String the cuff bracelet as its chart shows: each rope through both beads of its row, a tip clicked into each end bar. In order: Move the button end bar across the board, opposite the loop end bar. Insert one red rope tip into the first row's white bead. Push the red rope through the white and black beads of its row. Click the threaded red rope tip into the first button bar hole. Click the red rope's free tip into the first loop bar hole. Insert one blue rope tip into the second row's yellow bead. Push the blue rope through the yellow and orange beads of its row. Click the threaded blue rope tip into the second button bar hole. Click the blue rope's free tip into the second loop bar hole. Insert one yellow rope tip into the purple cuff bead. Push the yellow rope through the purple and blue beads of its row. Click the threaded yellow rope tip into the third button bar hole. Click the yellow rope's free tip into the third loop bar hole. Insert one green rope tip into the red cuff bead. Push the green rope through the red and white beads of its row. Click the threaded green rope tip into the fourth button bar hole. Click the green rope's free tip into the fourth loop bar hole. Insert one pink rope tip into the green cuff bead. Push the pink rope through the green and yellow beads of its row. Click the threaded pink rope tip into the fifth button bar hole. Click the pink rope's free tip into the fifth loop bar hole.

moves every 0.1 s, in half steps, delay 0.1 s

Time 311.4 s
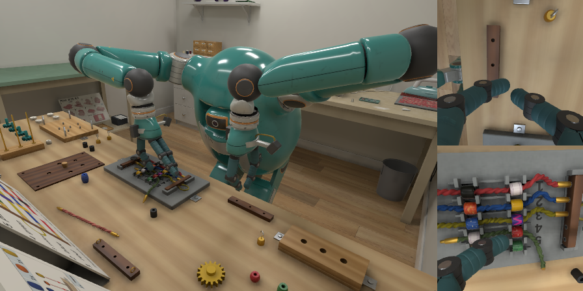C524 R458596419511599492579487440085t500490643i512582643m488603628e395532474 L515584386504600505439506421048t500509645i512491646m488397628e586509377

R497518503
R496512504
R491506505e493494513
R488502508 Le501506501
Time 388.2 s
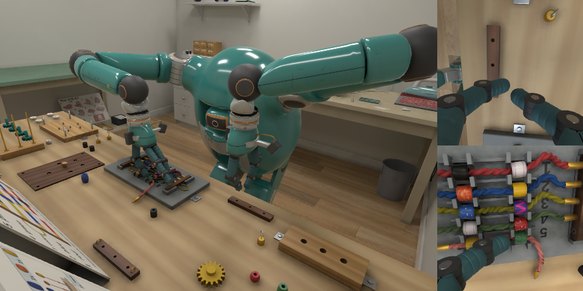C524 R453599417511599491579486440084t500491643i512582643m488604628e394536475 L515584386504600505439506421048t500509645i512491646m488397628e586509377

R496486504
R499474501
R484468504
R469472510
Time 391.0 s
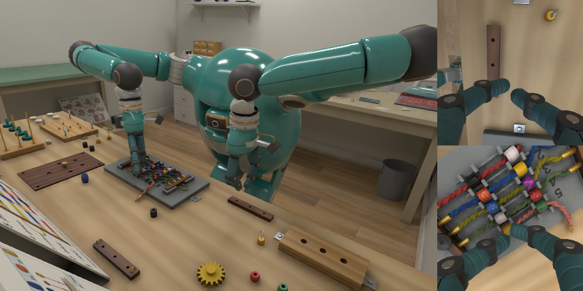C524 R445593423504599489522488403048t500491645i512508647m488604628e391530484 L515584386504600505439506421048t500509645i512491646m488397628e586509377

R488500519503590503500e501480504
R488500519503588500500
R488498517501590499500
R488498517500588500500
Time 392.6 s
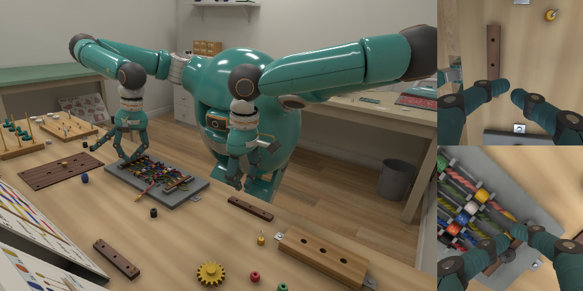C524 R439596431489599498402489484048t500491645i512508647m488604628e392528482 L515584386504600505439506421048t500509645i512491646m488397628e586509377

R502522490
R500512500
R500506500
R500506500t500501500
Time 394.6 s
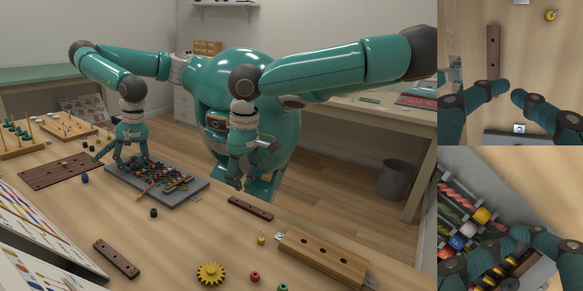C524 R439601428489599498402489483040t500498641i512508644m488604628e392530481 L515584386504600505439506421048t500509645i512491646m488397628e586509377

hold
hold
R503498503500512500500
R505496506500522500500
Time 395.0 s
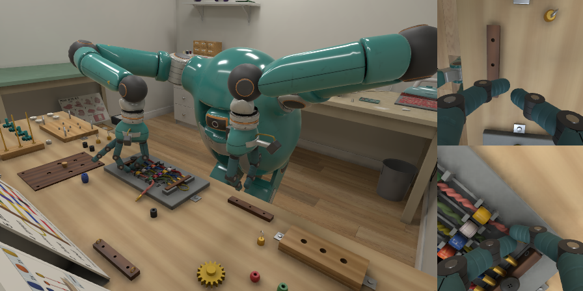C524 R439601429489599498401489487040t500498641i512507644m488604628e392530481 L515584386504600505439506421048t500509645i512491646m488397628e586509377

R504496504500516500500
hold
hold
R496498504
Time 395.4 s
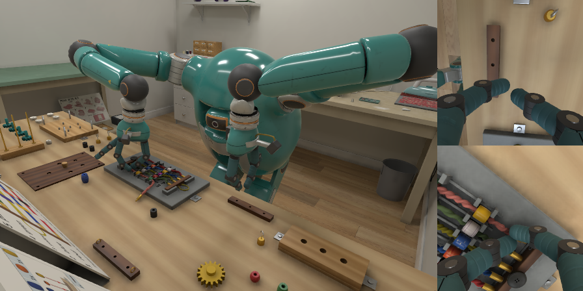C524 R439600429489599499401489494040t500498641i512507644m488604628e392530481 L515584386504600505439506421048t500509645i512491646m488397628e586509377

R493496510500502500500
R494498508
R494500505
R494500503t500499501i500494499
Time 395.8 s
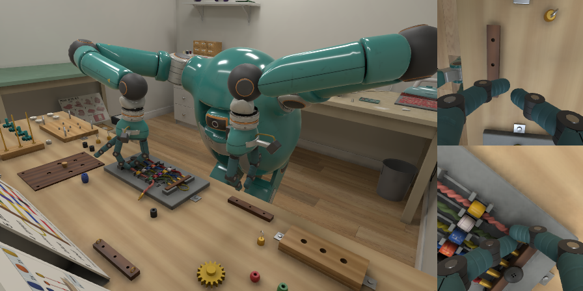C524 R438600431489599499401489494040t500498641i512507644m488604628e391529483 L515584386504600505439506421048t500509645i512491646m488397628e586509377

R494500503t500501499i500490498
R494500503t500503497i500487497
R494500503t500506495i500486496e497494506
R493502504t500509493i500484493e498494510
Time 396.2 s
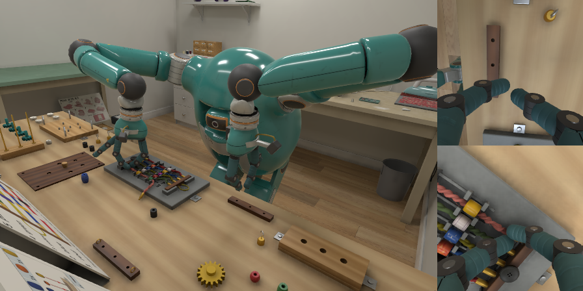C524 R437600431490599499401489494042t500494642i512503645m488604628e391529484 L515584386504600505439506421048t500509645i512491646m488397628e586509377

R493502504t500512492i500484491
R494502505
R494500505t500505500i500501498
R493500507t500511497i500502497
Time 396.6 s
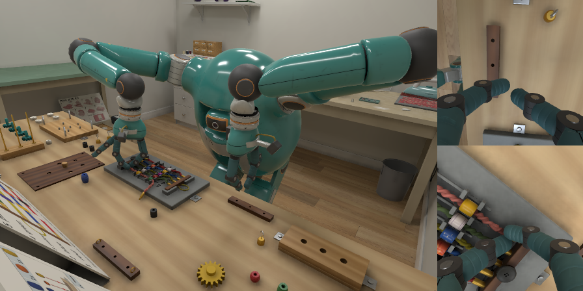C524 R437600431490599499401490494042t500493642i512502644m488604628e391529484 L515584386504600505439506421048t500509645i512491646m488397628e586510377

R493500507t500516493i500504498
R493502507t500520488i500501497
Rt500516490i500495496
R493502507t500513491i500489495
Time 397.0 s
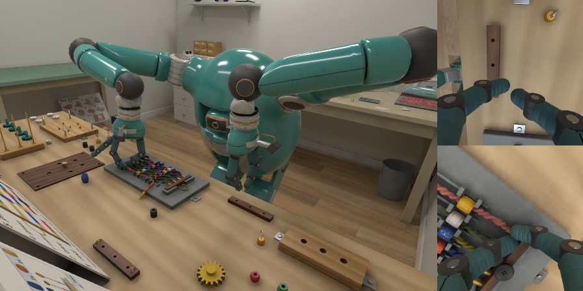C524 R436600432490599499401490494039t500500641i512509643m488604628e390529485 L515584386504600505439506421048t500509645i512491646m488397628e586510377

hold
hold
hold
R493502507
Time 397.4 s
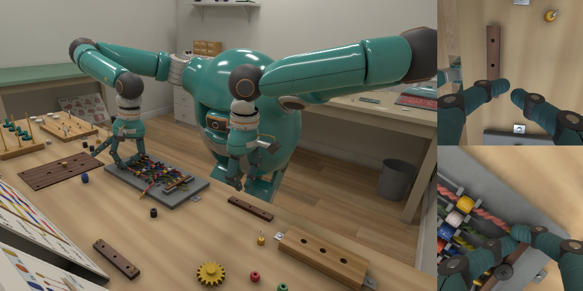C524 R436600432490599498401490494039t500499641i512508643m488604628e390529486 L515584386504600505439506421048t500509645i512491646m488397628e586510377

R491502505
hold
R490502507
hold
R491502508t500498500i500494500
Rt500499498i500489499
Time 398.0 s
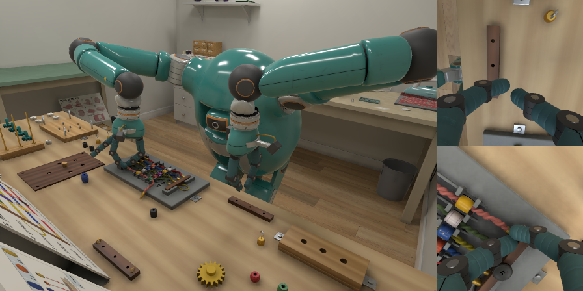C524 R435600432490599498401490494040t500498642i512507644m488604628e390528486 L515584386504600505439506421048t500509645i512491646m488397628e586510377

Rt500501496i500489499
Rt500504495i500487497
R498504507t500509493i500488495
R498504507501500499500t500516491i500490494
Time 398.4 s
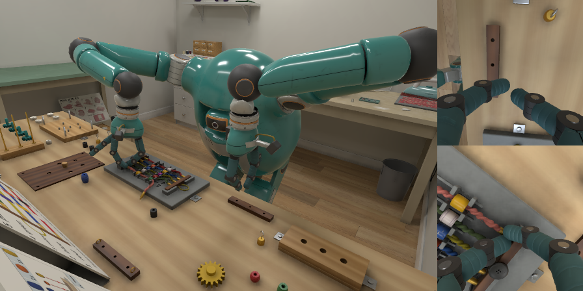C524 R434599432489599498401489494043t500492642i512500645m488604628e390528487 L515584386504600505439506421048t500509645i512491646m488397628e586510377

R500504506t500522488i500495495
Rt500524486i500499496
Rt500524486i500501497
R493502504t500524485i500498496
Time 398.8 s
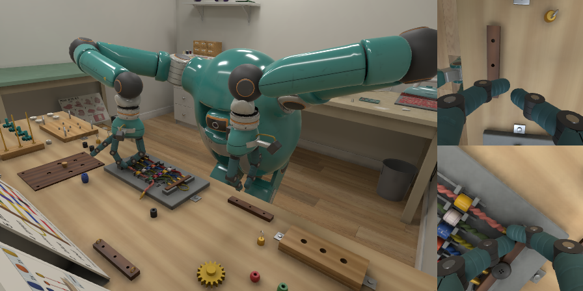C524 R436600432490600498401490494040t500498641i512506644m488604628e390529486 L516584386504600505439506421048t500509645i512491646m488397628e586510377

R489500505t500523485i500493495
hold
R486502505
hold
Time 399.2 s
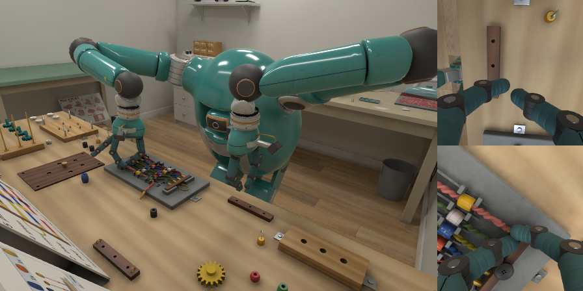C524 R436599432491600498401491493039t500500641i512508644m488604628e390529486 L516584386504600505439506421048t500509645i512491646m488397628e586510377

R484502507
hold
hold
hold
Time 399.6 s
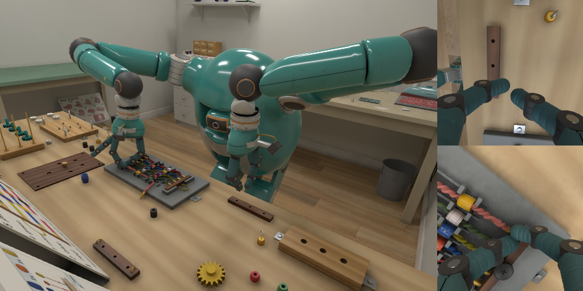C524 R436599432491600498401491493039t500500641i512508643m488604628e390529487 L516584386504600505439506421048t500509645i512491646m488397628e586510377

hold
R496502501
R504502496
R504502496
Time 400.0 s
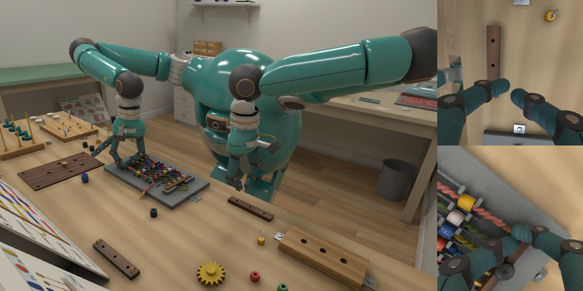C524 R436600432490600499401490494038t500502641i512511643m488604628e390529485 L515584386504600505439506421048t500509645i512491646m488397628e586510377

hold
hold
hold
hold
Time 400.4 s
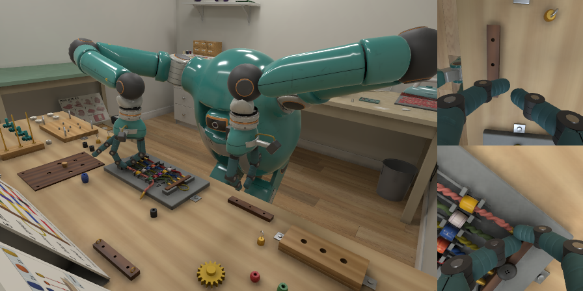C524 R437600432490599499401490494038t500503641i512511643m488604628e390529485 L515584386504600505439506421048t500509645i512491646m488397628e586510377

Rt500493501i500488496
Rt500486507i500495503
R500500500t500469511i500490501
Rt500465510i500490501
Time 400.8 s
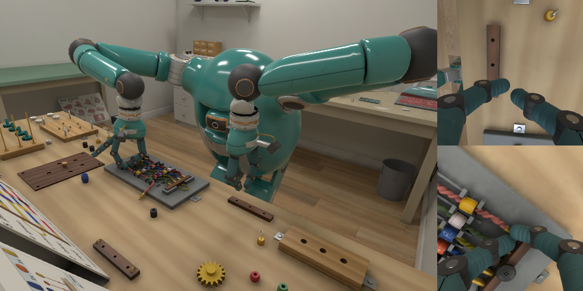C524 R436600431490599499401490494047t500491646i512506645m488604628e390529485 L515584386504600505439506421048t500509645i512491646m488397628e586510377

Rt500462507i500500502
Rt500468504i500506502
Rt500475502i500508501
hold
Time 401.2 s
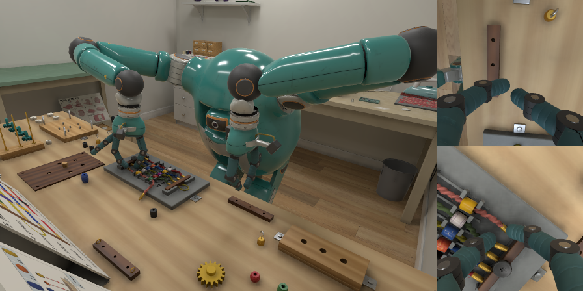C524 R436598431490599498401490495066t500472652i512507647m488604628e390528485 L515584386504600505439506421048t500509645i512491646m488397628e586510377

Rt500483501
hold
hold
R507514502
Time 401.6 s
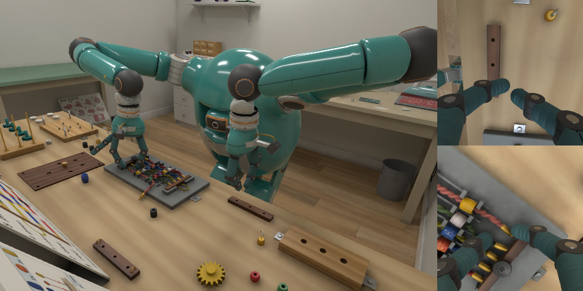C524 R436598431490600498401490495068t500471652i512509647m488604628e390528485 L515584386504600505439506421048t500509645i512491646m488397628e586510377

R511514500
R513510499
R511506498
R511498495t500483501
